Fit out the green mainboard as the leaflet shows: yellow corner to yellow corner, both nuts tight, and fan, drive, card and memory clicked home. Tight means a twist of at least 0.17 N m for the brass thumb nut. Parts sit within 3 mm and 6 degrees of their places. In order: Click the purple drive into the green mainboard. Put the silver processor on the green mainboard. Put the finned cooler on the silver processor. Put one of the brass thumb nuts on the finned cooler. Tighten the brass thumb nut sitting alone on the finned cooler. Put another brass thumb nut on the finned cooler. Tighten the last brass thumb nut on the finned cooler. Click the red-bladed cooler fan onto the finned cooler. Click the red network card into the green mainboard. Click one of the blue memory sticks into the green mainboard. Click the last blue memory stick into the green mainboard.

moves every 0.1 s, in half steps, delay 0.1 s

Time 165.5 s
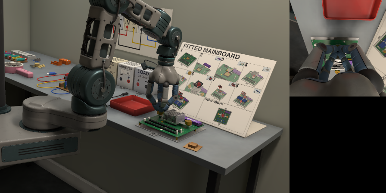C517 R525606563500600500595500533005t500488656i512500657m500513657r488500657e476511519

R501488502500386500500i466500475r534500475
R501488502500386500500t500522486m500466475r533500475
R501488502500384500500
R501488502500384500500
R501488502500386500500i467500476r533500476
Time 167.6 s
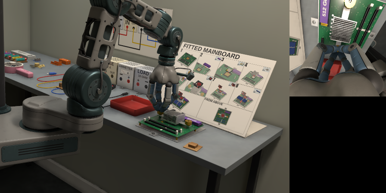C517 R526606564500600500405500470005t500488656i512500657m500513657r488500657e477512518

R500518500498588501500i469500477m500468477r531500477
R500518500500610500500
R500518500500618500500
R498518501500618500500t500521486i468500476m500467476r532500476
R498518501498616501500
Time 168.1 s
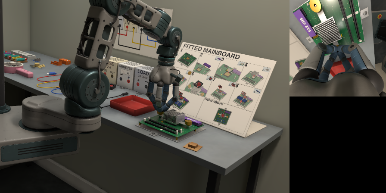C517 R526606563500600500413500550005t500488656i512500657m500513657r488500657e477512518

R498518501498616501500
R498518501500618500500
R500518500500618500500
R501518502500616503500t500522486i467500475m500466475r533500475
R501518502500616503500
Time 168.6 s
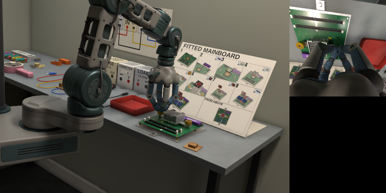C517 R526606563500600501499499600005t500488656i512500657m500513657r488500657e477512519

R501518502498618501500
R501518502498618501500e502504503
R501518502500616500500e504504502
R501518502500616500500
R501518502498618501500
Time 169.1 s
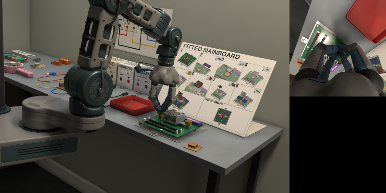C517 R525606563501600500591499542005t500488656i512500657m500513657r488500657e476512519

R501518502500618503500
R501518502501616502500
R501518502500616500500
R501518502500618500500
R500516500500618500500
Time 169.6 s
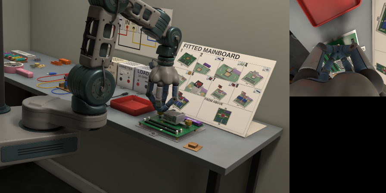C517 R525606564501600500588499452005t500488656i512500657m500513657r488500657e476511521

R500516500501616502500
R502516499501616502500e506502505
R500516500500618500500
R500516500500618500500
R500516500501610502500
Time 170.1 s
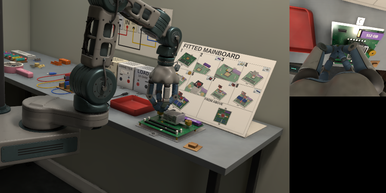C517 R526606564501600500502500400005t500488656i512500657m500513657r488500657e475511522

R500516500501570502500
R500516500500528500500
hold
hold
R500502500i467500476m500467475r532500476
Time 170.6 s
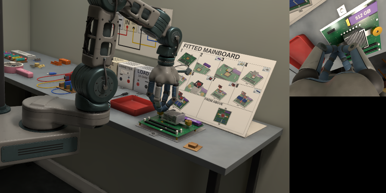C517 R526606564500600500462500407005t500488656i512500657m500513657r488500657e475511523

R500490500500494500500t500514490i476500483m500476483r524500483
R500488500500456500500t500501498i495500495m500494495r505500495
R500488500500414500500t500491501i509500500m500508500r492500500
R500488500500392500500t500489502i511500501m500510501r489500501
R498500497500388500500m500511502
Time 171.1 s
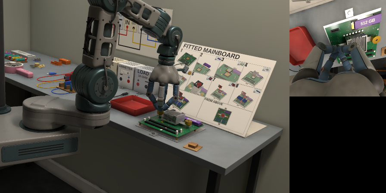C517 R526604564501600500513499401015t500482657i517500656m500517656r484500656e474511522

R498504497501388502500i506500501m500506501r494500501
R498502497498388501500t500499500
R500502500498386501500
R500502500500386500500
R499502498500388500500e506504488
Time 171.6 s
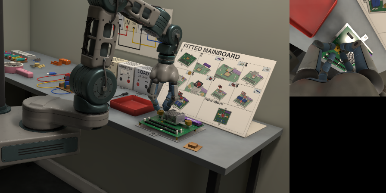C517 R526605564500600500592500461026t500477658i523500657m500522657r478500657e475511520

R499502498500396500500
R500512500500432500500
R501520502
R500516500
hold
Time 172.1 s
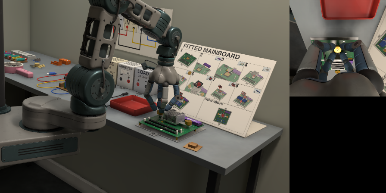C517 R526607564501600500599499510026t500477658i523500657m500522657r478500657e477512520

R499500498500500500500
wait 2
Rt500505500i496500500m500495500r504500500
hold
Rt500505500i496500500m500495500r504500500
Rt500500499i496500500m500499500r504500500
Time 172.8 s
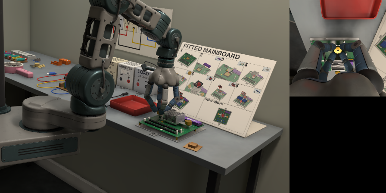C517 R526608563501600500599499510020t500481658i520500657m500520658r480500657e477512520

Rt500507496i492500496m500490495r508500496
Rt500518490i476500486m500474485r524500486
R500502500t500513494i482500490m500480489r518500490
R500506500t500506498i491500496m500489495r509500496
R500510500500508500500i494500497r506500497
R500510500500546500500t500504499i493500497m500492496r507500497
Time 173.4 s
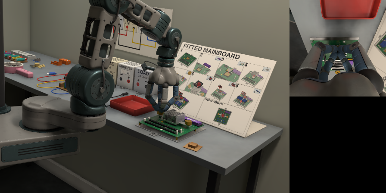C517 R526607563501600500600499509006t500487655i513500654m500513655r487500654e476512520

R500512500500588503500t500505498i492500496m500491495r508500496
R500512500500610503500t500506497i491500495m500490494r509500495
R500512500500616500500i490500494m500488494r510500494
R500512500499616498500t500507497i489500494m500487493r511500494
R500510500500608500500t500508496i488500493m500486492r513500493
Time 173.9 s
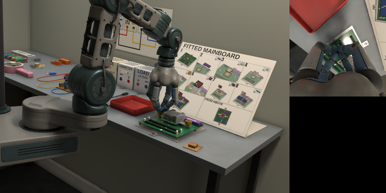C517 R526607563500600500574500433006t500487655i513500654m500513655r487500654e476511521

R500510500500570500500i486500492m500485491r514500492
Rt500509495i485500491m500484490r515500491
hold
Rt500511494i483500490m500482489r517500490
R500510500498508501500i482500489m500481488r518500489
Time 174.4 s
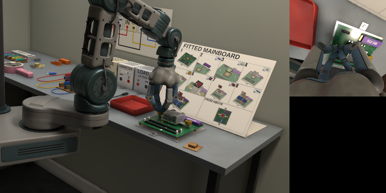C517 R526607563501600500541500409006t500487655i513500654m500513655r487500654e475511522

R500510500498546501500t500512493i481500488m500480487r519500488e508502501
R500510500500588500500t500513492i480500487m500479486r520500487
R500510500500610500500
R500510500500608500500t500514492i478500486m500477485r522500486
R500510500500570500500t500515491i477500485m500476484r523500485
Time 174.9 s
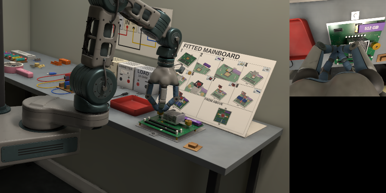C517 R526607563500600500480500402006t500487655i513500654m500513655r487500654e475511523

Rt500516491i476500484m500475483r524500484
Rt500516490i475500483m500474482r525500483
Rt500517490i474500482m500473481r526500482
hold
R500506500t500511493i481500488m500480487r519500488
R500500500t500500499i496500497m500496497r504500497
R500496500t500492503i507500503m500508503r493500503
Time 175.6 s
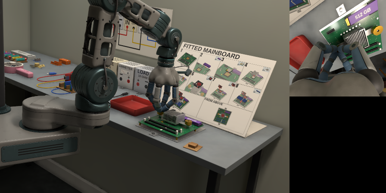C517 R526607563500600500461500408007t500487654i513500654m500513655r487500654e475511523

R500492500t500491503i509500503m500510503r490500503
R500486500i510500504r490500504
R501486502500494500500i506500502m500505502r494500502
R501490502500456500500i502500501r498500501
R500498500500414500500
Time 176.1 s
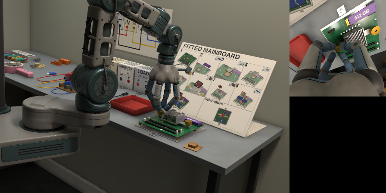C517 R526604564500600500472500404024t500478657i522500658m500522658r478500658e474511522

R499500498500394500500
R500500500500390500500
R500500500500388500500
R500500500500388500500
R500500500500390500500
